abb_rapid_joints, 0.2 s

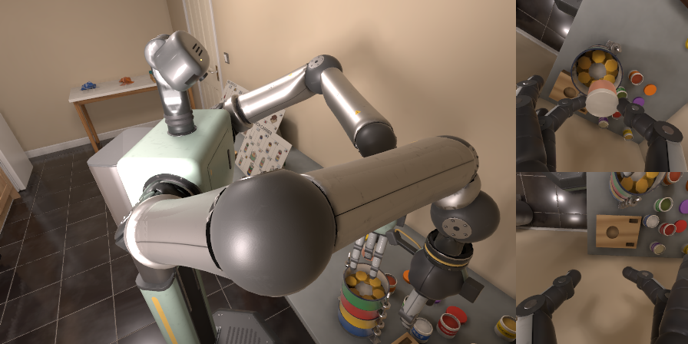R joints 132 34 -128 96 -74 33 103, 555 -250 1155, -1 0 -100, 74 68 0, 52, tips 0 -36 145, 23 99 132, 0 34 147, -23 100 132. L joints 118 0 -111 86 -71 29 60, 518 -53 1097, 1 0 -100, 44 90 1, 34, tips 0 27 144, 23 -78 145, 0 -25 146, -23 -78 145. Torso joints 798. Base. Camera 336 -572 1665, -16 82 -55, 99 14 -7
T_ROB_R: MoveAbsJ [132.3,33.6,-128.4,96.1,-74.5,32.7,102.5], vmax, fine, tool0;
T_ROB_R: g_MoveTo 52.2;
T_ROB_R: Set_thumb [0.0,-36.1,145.2];
T_ROB_R: Set_index [23.0,99.5,131.9];
T_ROB_R: Set_middle [0.0,33.8,146.5];
T_ROB_R: Set_ring [-23.0,99.8,131.6];
T_ROB_L: MoveAbsJ [117.8,-0.3,-111.2,85.8,-70.9,28.7,59.8], vmax, fine, tool0;
T_ROB_L: g_MoveTo 33.7;
T_ROB_L: Set_thumb [0.0,26.6,144.1];
T_ROB_L: Set_index [23.0,-77.6,145.2];
T_ROB_L: Set_middle [0.0,-24.8,145.8];
T_ROB_L: Set_ring [-23.0,-78.0,144.9];
Set_torso [798.2];
Set_base [0.0,0.0,0.0];

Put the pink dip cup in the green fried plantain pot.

T_ROB_R: MoveAbsJ [132.2,33.4,-128.3,96.0,-74.5,32.7,102.6], vmax, fine, tool0;
T_ROB_R: g_MoveTo 52.4;
T_ROB_R: Set_thumb [0.0,-35.8,145.2];
T_ROB_R: Set_index [23.0,103.4,128.0];
T_ROB_R: Set_middle [0.0,34.2,146.5];
T_ROB_R: Set_ring [-23.0,103.6,127.9];
T_ROB_L: MoveAbsJ [114.7,-1.4,-112.0,85.1,-69.1,26.3,59.5], vmax, fine, tool0;
T_ROB_L: g_MoveTo 19.2;
T_ROB_L: Set_thumb [0.0,-5.1,129.7];
T_ROB_L: Set_index [23.0,-77.2,145.1];
T_ROB_L: Set_middle [0.0,20.5,120.0];
T_ROB_L: Set_ring [-23.0,-78.1,144.9];
Set_base [0.0,-0.1,0.0];
